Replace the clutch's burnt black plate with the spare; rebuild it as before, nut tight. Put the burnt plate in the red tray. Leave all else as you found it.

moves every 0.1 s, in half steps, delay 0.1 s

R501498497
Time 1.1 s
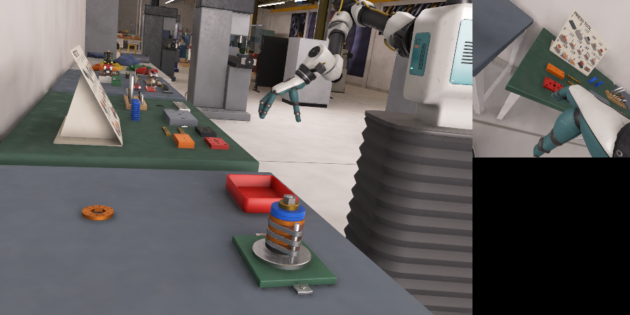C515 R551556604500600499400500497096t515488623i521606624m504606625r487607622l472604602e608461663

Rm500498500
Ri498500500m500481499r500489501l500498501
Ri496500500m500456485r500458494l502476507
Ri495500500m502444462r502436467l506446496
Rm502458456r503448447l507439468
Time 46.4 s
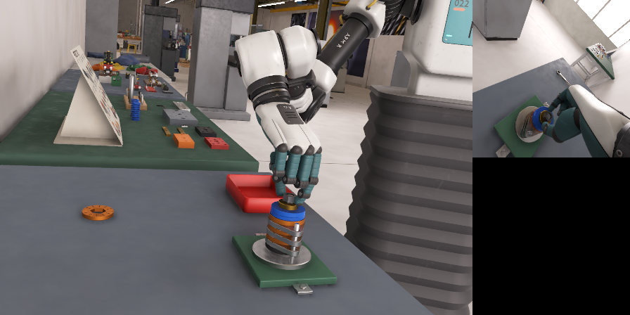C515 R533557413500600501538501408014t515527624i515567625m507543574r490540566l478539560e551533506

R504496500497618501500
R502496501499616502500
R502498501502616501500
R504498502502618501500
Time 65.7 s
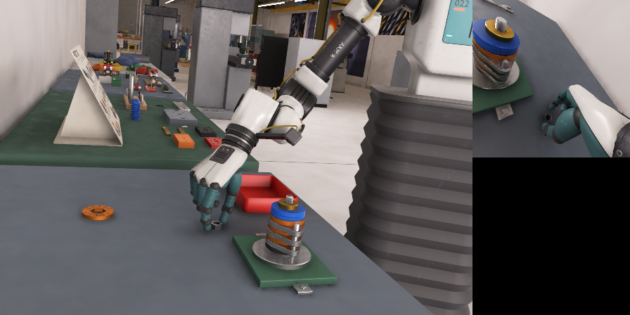C515 R506582440500600501438501421017t515525624i515572625m506543571r490540562l478539557e549535535

R503454499t501513497i501486497m500500499r500500501l500500499
R503462499t500501500i500496499m500500501r500500503l500500501
Rt501506499i501493499m500500499r500501500l501500499
Rt499492502i499505502m500500502r500500502l501500502
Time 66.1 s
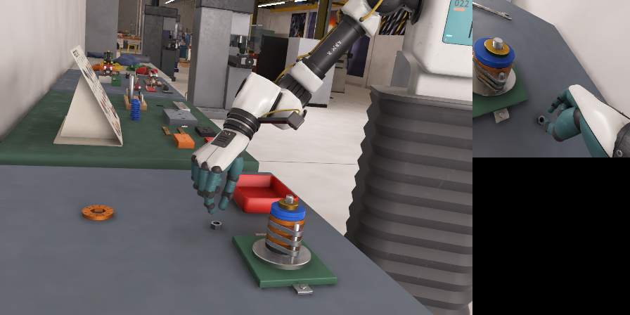C515 R506575440500600501438501421007t515532623i516564624m506543573r490540565l478539558e546533536

R503496499
hold
hold
Rt500495501i500506501m500500504
Rt500484503i500517502m499502520
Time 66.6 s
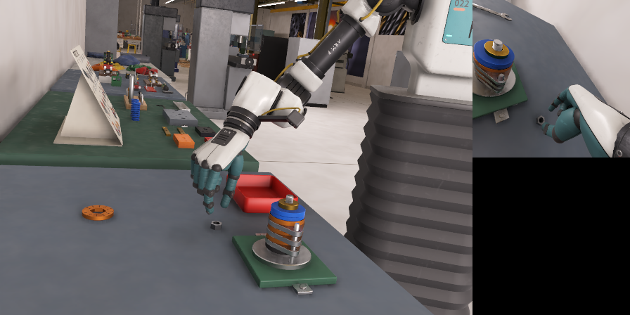C515 R506574440500600501438501421015t514526624i515568626m506543574r490540566l479539560e545532536

Rt500472501i503526501m498522542
Rt501469498i507527498m499553545
Rt501477496i506519497m499554530
Ri506512497m502538509
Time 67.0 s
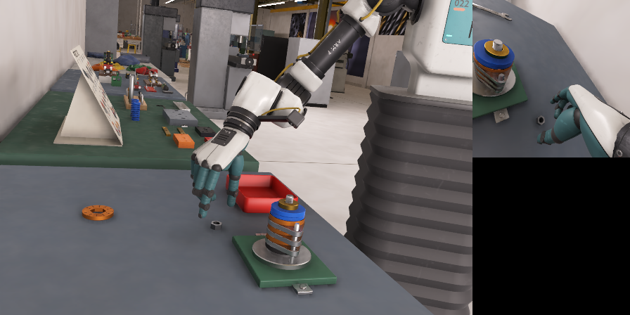C515 R506574440500600501438501421063t515500626i518594627m504563616r490540566l479539560e545532536

Rm502519500
Rm502510499
hold
Rm500502500
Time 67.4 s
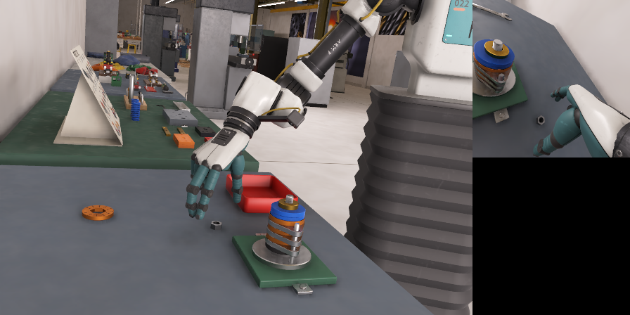C515 R506574440500600501438501421096t515488623i524605624m506604625r490540566l479539560e545532536

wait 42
R503478499t500516501i500485501m500489500
R503456499t500517501i500484501m500488500
R503430497500502500500t500515501i500486501m500488500
R507418494500504500500i500495500
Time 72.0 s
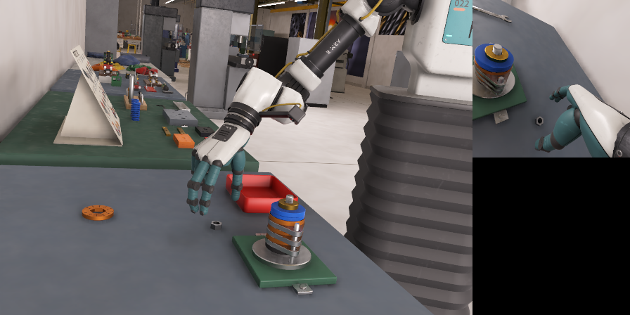C515 R506570440500600500438501421076t515503624i524591625m506596625r490540566l479539560e542530537

R523410478500508500500m500495500
R541416459500510500500m500495500
R563434439500512500500
R576456425500512500500
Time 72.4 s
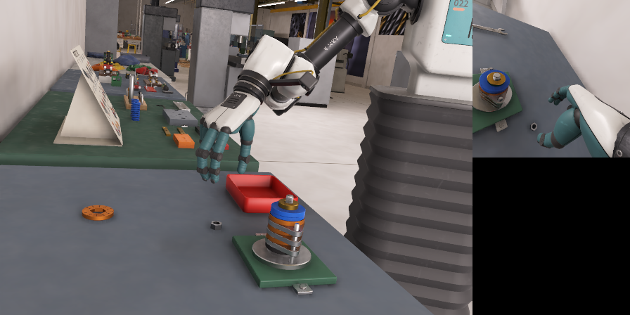C515 R510556436500600500435500424068t515506624i524588625m506590625r490540566l479539560e542530531

R587480414500510500500
R589494415502508501500
R579510428502508501500
R560520446500508500500
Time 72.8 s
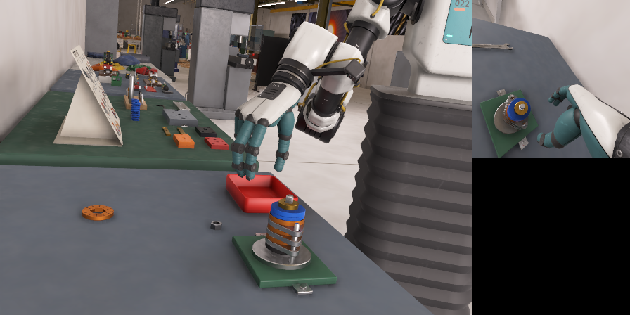C515 R525550421501600500430500429067t515506624i524588625m506588625r490540566l479539560e566540505

R536534468500506500500
R520542485499504502500
R508544497499504502500
R504538500
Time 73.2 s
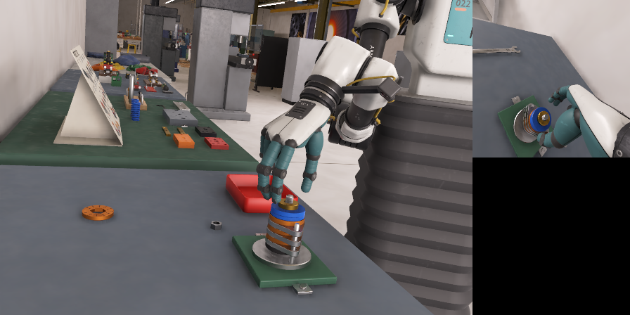C515 R533557413500600501427500432067t515506624i524588625m506588625r490540566l479539560e580541498

R502522501
hold
hold
hold
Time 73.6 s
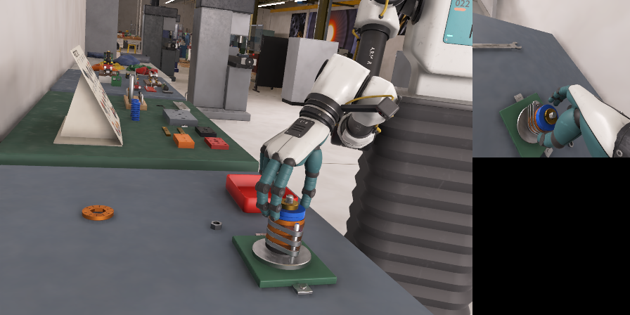C515 R534562413500600500426500433067t515506624i524588625m506588625r490540566l479539560e580542499

Rt500504500i500495500m500495500
hold
Rt500504500i500495500m500495500
Rt500504500i500495500m500495500
Rt500504500i500495500m500495500
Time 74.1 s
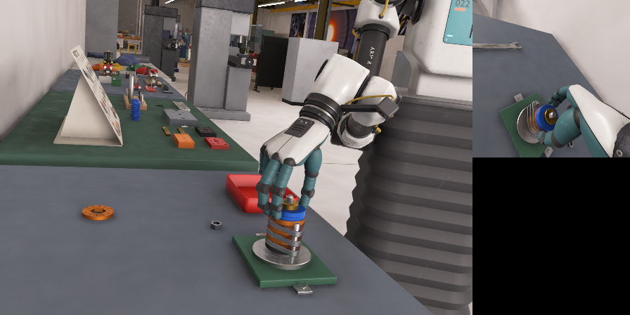C515 R534562413500600500426500433058t515510624i524583625m506583625r490540566l479539560e580542499

Rt500504500i500495500m500495500
Rt500504500i500495500m500495500
Rt500504500i500495500m500495500
Rt500501500i500499500m500499500
Rt500508499i500497499m500497499r500500499l500500499
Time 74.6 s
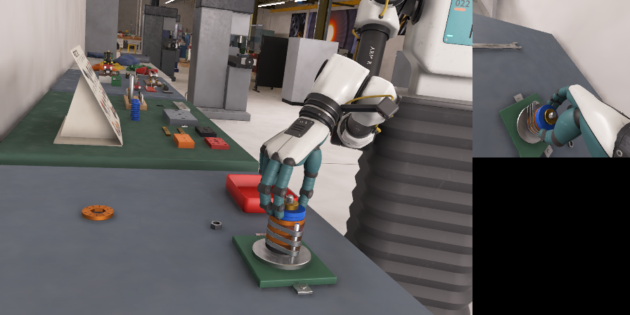C515 R533562413500600500426500433049t515513625i524577626m506577626r490540566l479539560e580542499

Rt500515498i499494499m500494498r500500497l500500497
Rt501519497i499492499m500492498
Ri499492499r500500497l501500497
Rt501520497i499490499m500490498r500500497l501501497
Rt501519497
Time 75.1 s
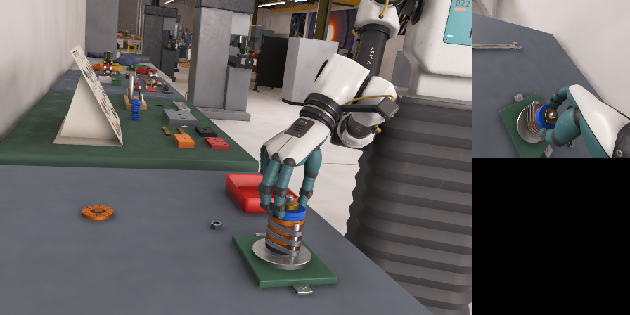C515 R534562413500600500426500433047t515515624i524577625m506577625r490540563l479539556e580542499

Rr500500497l500500498
Rr500501497l500500498
R502494501
R502482501
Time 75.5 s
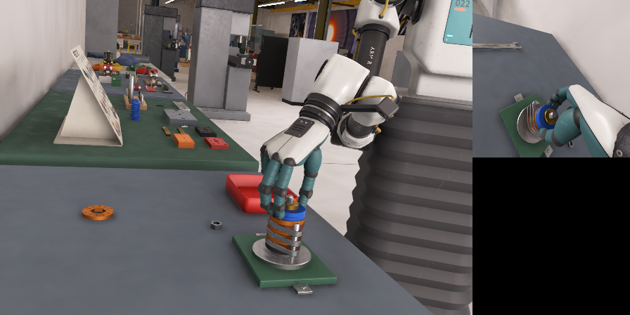C515 R534562413500600500426500433046t515515624i524576626m506577625r490540559l479540553e580542499

R502466501r500501498l500501498
R502446501
R500436500
R488438501r499501499l500501499
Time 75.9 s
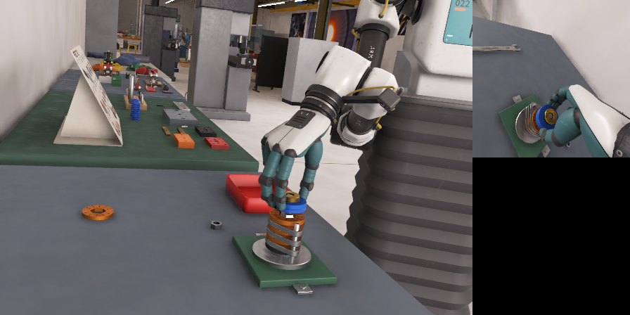C515 R533556413500600500426500433046t515515624i524576626m506577625r490541557l478541551e579541496

R471450502
R440464501
R414476500
R398484502
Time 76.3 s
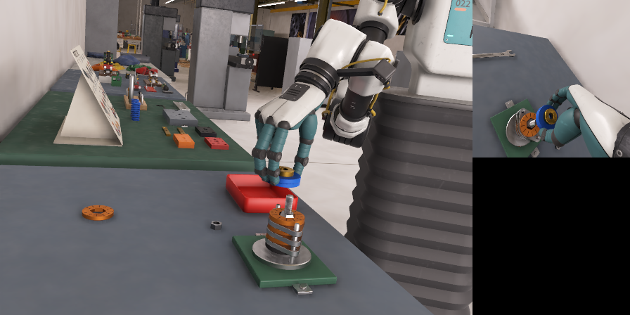C515 R526548413500600500426500433046t515515624i524576626m506577625r490542556l478542551e568537494

R400492503
R414502500
R433518502
R449544501
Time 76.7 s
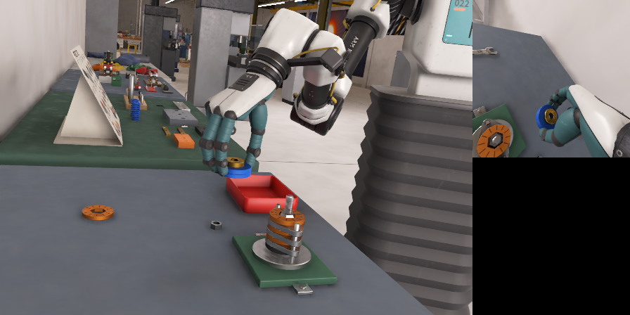C515 R507548413500600501426501433046t515515624i524576626m506577625r490542556l478542551e554532497

R455568502
R468592503
R477602503
R490600502
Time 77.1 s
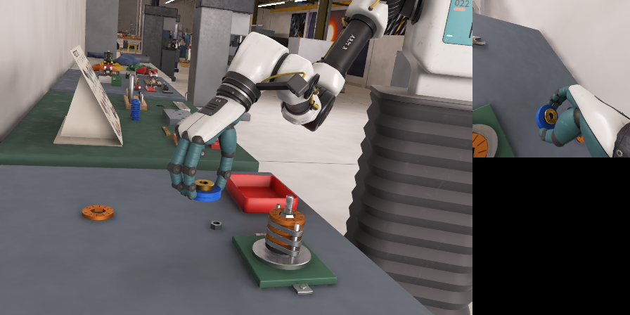C515 R498563413500600500426501433046t515515624i524576626m506577625r490542556l478542551e553532499

R497586501
R504564502
R503542503
R504526502500500500500
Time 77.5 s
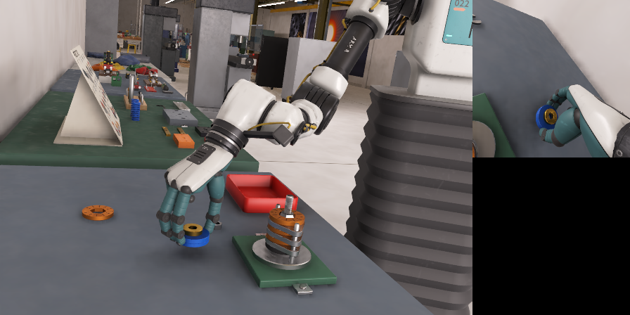C515 R497579413500600500426500433046t515515624i524576626m506577625r490542556l478542551e556534499

R503518503
R502508501
hold
hold
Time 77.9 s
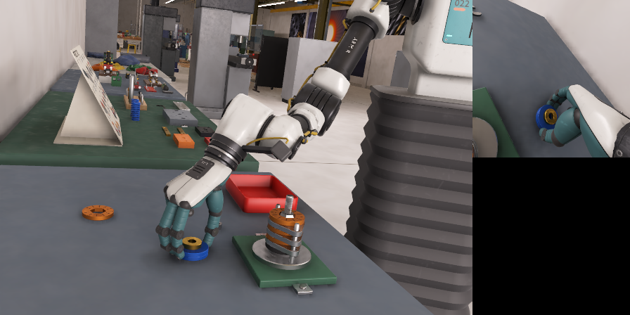C515 R497582413500600500426501433046t515515624i524576626m506577625r490542556l478542551e556534499

Rt501515498i499493499m500493498r500501500
Rt500505500i500498500m500497500
Rt500499500i500501500m500501500r500499500
Rt500497500i500503500m500503500r500499500
Rt500496500i500505500m500505500
Rt500490500i500512500m500511500r500499504l500498504
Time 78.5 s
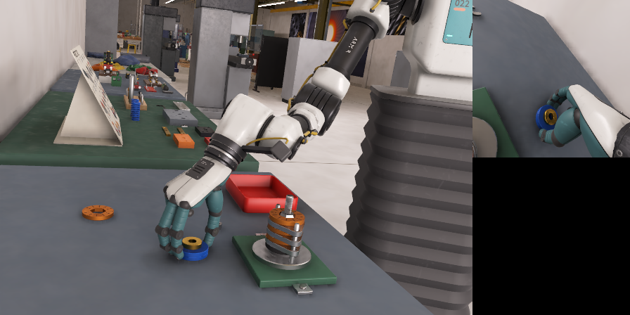C515 R497583413500600500426501433051t515512625i524578626m506579626r490542556l478542551e556534499

Rt500493500i500509500m500509500l500499503
Rt500496500r500499507l501498506
R504492502l501499504
R502478501r500500504l500500503
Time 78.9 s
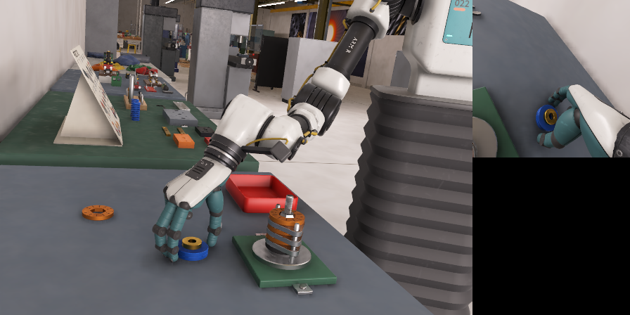C515 R497583413500600501426501433068t515505625i524588626m506588626r490541561l478540554e556534499

R502458501r500500502l500500502
R502436501r500500502
R506418501
R515402500l501500501
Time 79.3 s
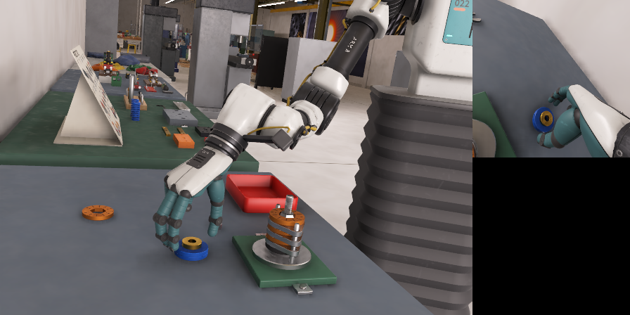C515 R497575413500600500426501433068t515505625i524588626m506588625r490540565l478539558e554533499

R529394500
R553398500
R576414502
R600442502
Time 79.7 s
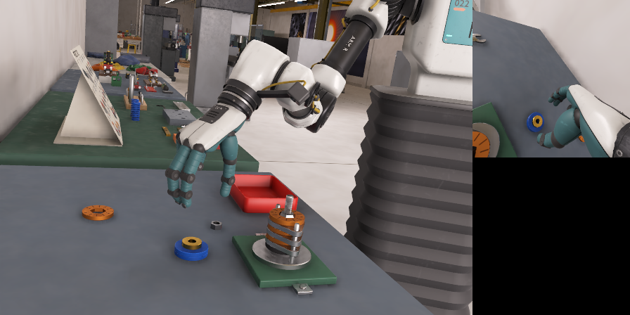C515 R502558413500600500426500433068t515505625i524588626m506588625r490540566l479539559e554532499

R611466502
R616490502
R607506501
R583522501
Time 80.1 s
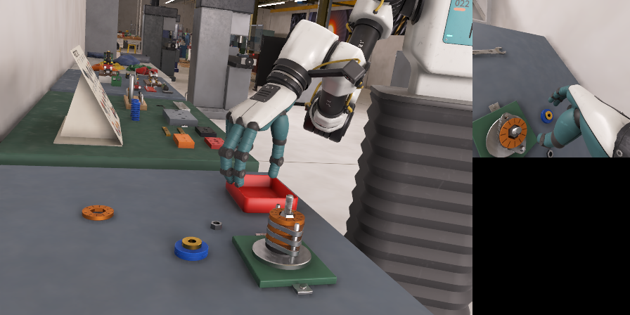C515 R521550413500600500426500433068t515505625i524588626m506588625r490540566l479539559e567537496

R555532501
R525546503
R510554502
R502550501
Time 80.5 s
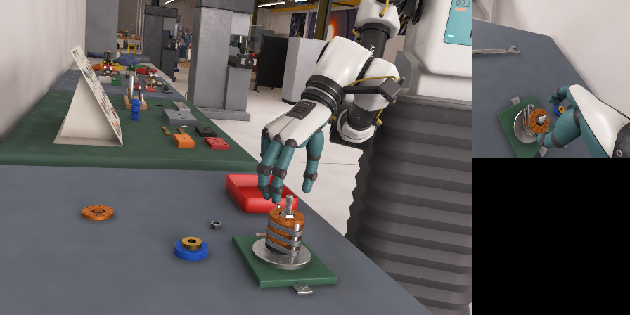C515 R533556413500600500426500433068t515505625i524588626m506588625r490540566l479539559e579541497

R502538501
R502520501
R504508502
hold
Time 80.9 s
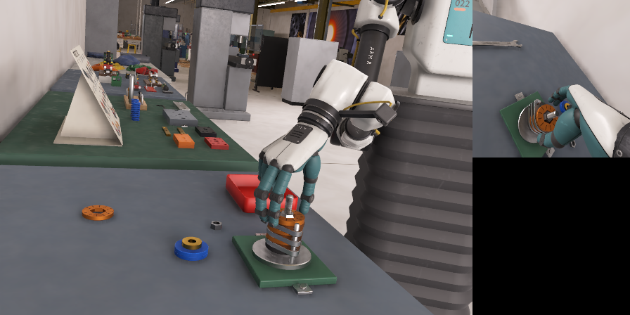C515 R533565413501600501426501433068t515505625i524588626m506588625r490540566l479539559e580542500

hold
Rt500504500i500496500m500495500
hold
Ri500496500m500495500
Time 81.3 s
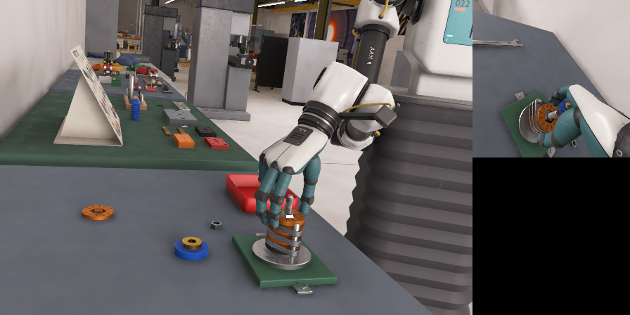C515 R534565413501600501426501433062t515508625i524585626m506585626r490540566l479539559e580542500

Rt500503500i500496500m500495500
Rt500503500i500496500m500495500
Rt500504500i500495500m500495500
Rt500504500i500495500m500495500
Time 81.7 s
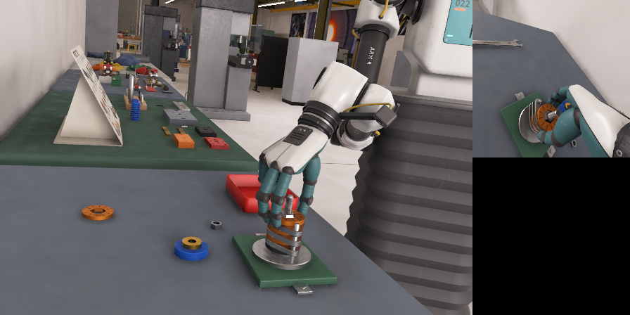C515 R534565413500600501426501433055t515511625i524581626m506580626r490540566l479539559e580542500

Rt500504500i500499500m500500499
Rt500501500i500499500m500499500
Rt500506499i499497499m500496499r500500499l500500499
Rt500510499i499494499m500493499r500500497l500500497
Rt500511498i499493499m500493498
Rt500512498i500492499m500492498r500500497
Rr500500497l501501498
Rt501512499l501501498
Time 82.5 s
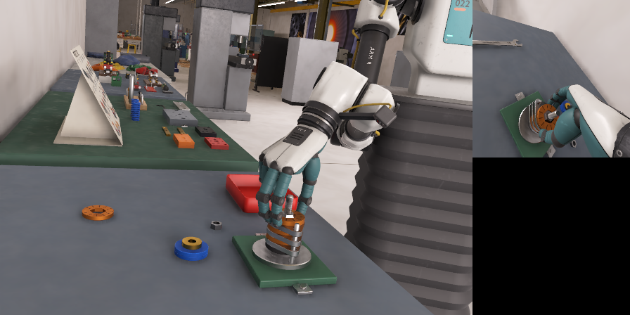C515 R533565413500600501426501433050t515514624i524579625m506578625r490540561l479540555e580542500

Rr500500497l501501498
Rl500500498
Rr500501497l500500498
R502490501
R502478501r500501498l500501498
R502460501
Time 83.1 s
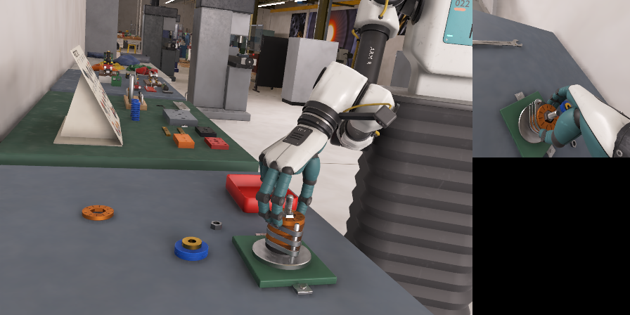C515 R533565413501600501426501433050t515514624i524579625m506578625r490541558l479540553e580542500

R504444502r500501498
R497440501
R488444501
R469456501
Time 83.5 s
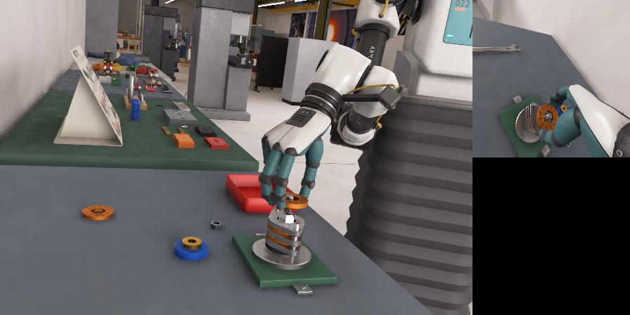C515 R533557413500600500426501433050t515513624i524578625m506578625r490542556l478541551e579541497

R447466500
R425478501
R407488502
R399500500
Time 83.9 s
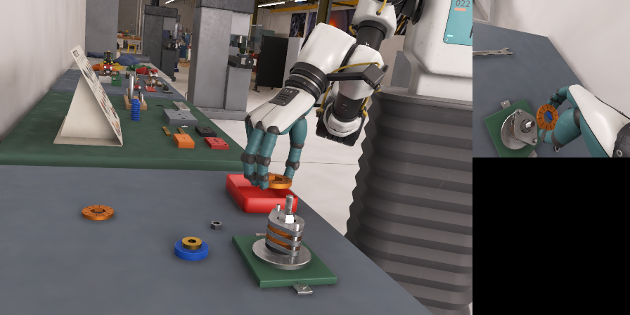C515 R522550413501600501426501433050t516513624i524578625m506578625r490542556l478541551e565536496

R401512501
R414526500
R433538502
R453550501
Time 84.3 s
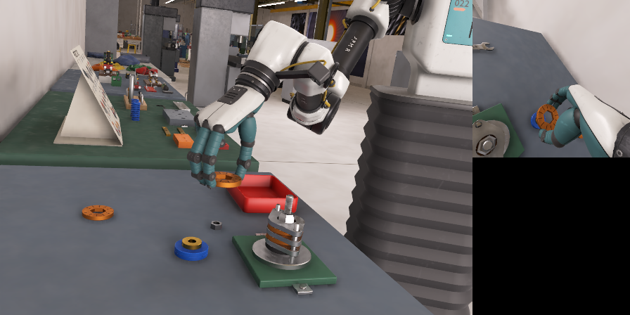C515 R505553413501600501426501433050t516513624i524578625m506578625r490542556l478541551e554532497

R471560502
R486556502
R497544503
R501526503
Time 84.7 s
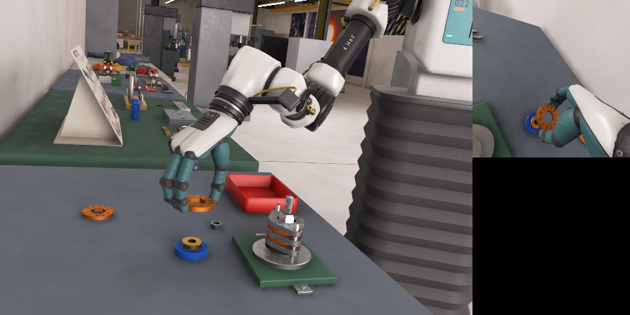C515 R497566413501600501426501433050t516513624i524578625m506578625r490542556l478541551e553532499

hold
R502500501
hold
hold
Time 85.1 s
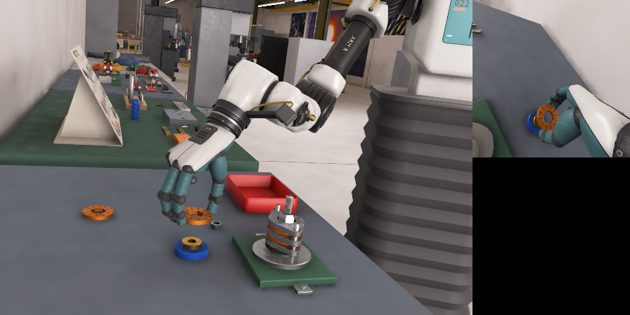C515 R497569413501600501426501433050t516513624i524578625m506578625r490542556l478541551e553532499

hold
R504506502
R504516502
R503530503
R502532501
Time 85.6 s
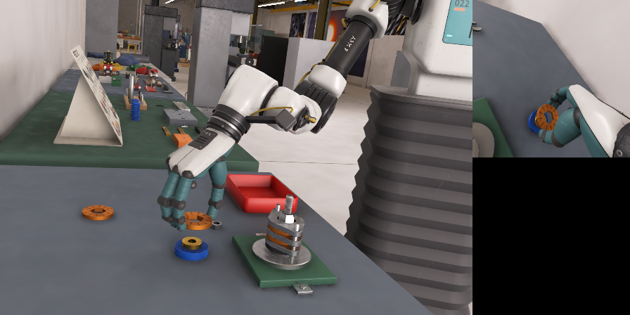C515 R497572413500600500426501433050t516513624i524578625m506578625r490542556l478541551e554533499

R501528503
R502518501
R502512501
R504510502
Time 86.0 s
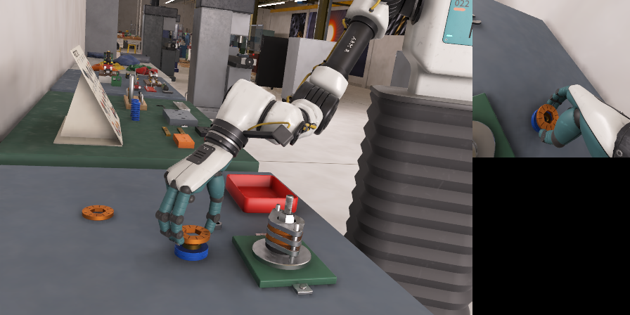C515 R497577413501600501426501433050t516513624i524578625m506578625r490542556l478541551e555533499

R502504501
hold
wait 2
R504496502502500501500t500506500i499497500m500497500
Rt500499500i500499500m500499500
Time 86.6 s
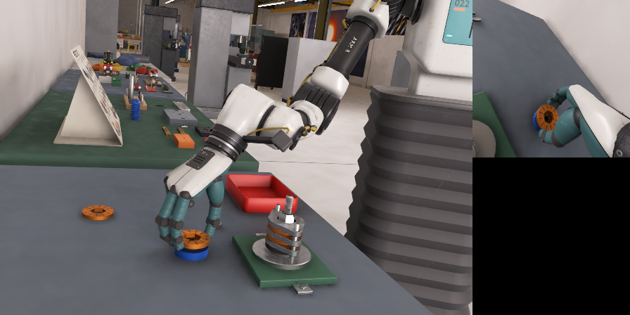C515 R497578413500600501426501433050t516513624i524578625m506578625r490542556l478541551e556533499

Rt500498500i500502500m500502500
Rt500496500i500504500m500504500
Rt500493500i500510500m500510500r500499502l500499502
Ri500508500r500497503l501497503
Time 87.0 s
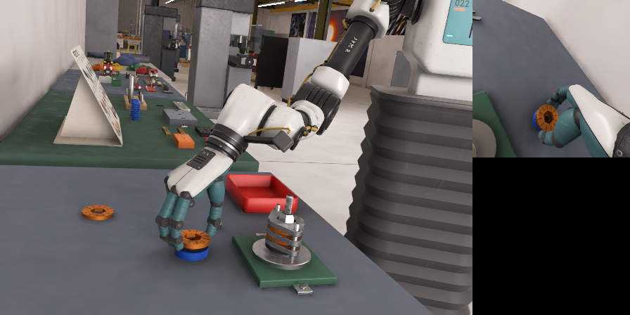C515 R497578413500600501426501433055t515510624i524580625m506580625r490542556l478541551e556533498

Rt500497500m500505500r500499506l500498505
Rr500499504
R501486503r500499503l500500502
R501466503r500500502l501500502
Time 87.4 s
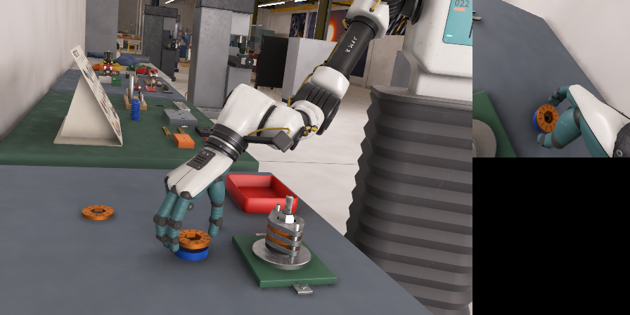C515 R497578413500600501426501433068t515505624i524588625m507588625r490540561l478539556e556533498

R502440501r500500502
R504420500r500500502
R517406501r500500502l500500502
R537398501
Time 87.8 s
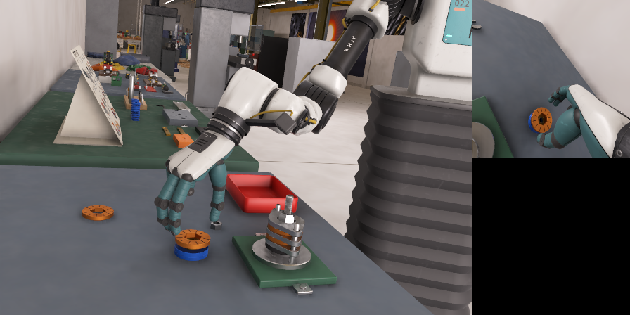C515 R497567413500600501426501433068t515505624i524588625m506588625r491539564l479539558e553532499

R565406501498500499500r500501501
R594426501r500501501
R613456503
R624478502
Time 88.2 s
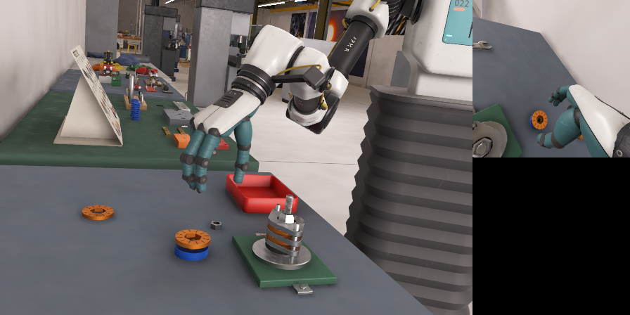C515 R508553413500600500426500433068t515505624i524588625m506588625r491540565l479539559e556533498

R614500501
R597518500
R565534501
R537550501
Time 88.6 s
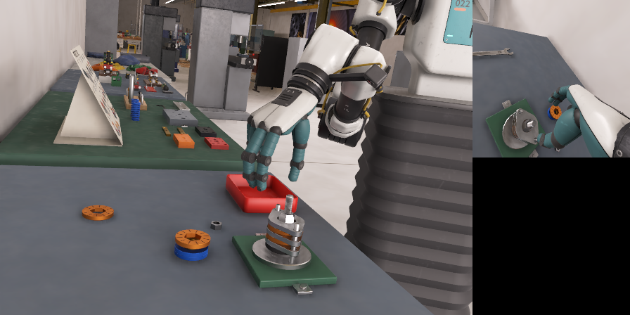C515 R529552413500600500426500433068t515505624i524588625m506588625r491540566l479539559e574539495

R516566503
R505572502
R502564501
R502548501
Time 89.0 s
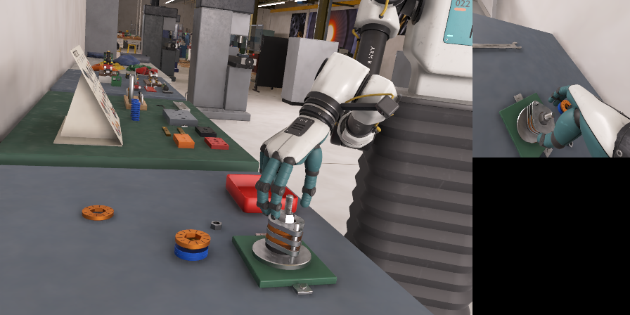C515 R534565413501600501426501433068t515505624i524588625m506588625r491540566l479539559e580542500

R502530501
R502516501
hold
hold
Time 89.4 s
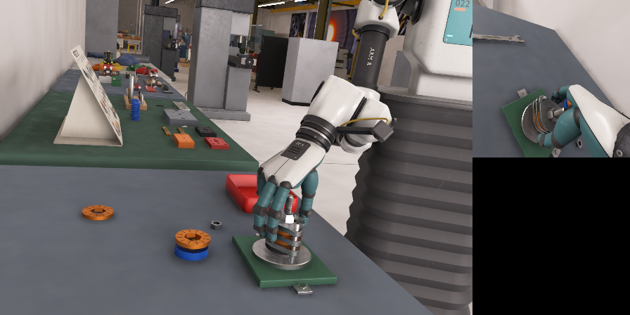C515 R534571413501600500426501433068t515505624i524588625m507588625r491540566l479539559e581543501

hold
Rt500505500i499494500m500495500
hold
Rt500505500i500494500m500495500
Rt500504500i500495500m500495500
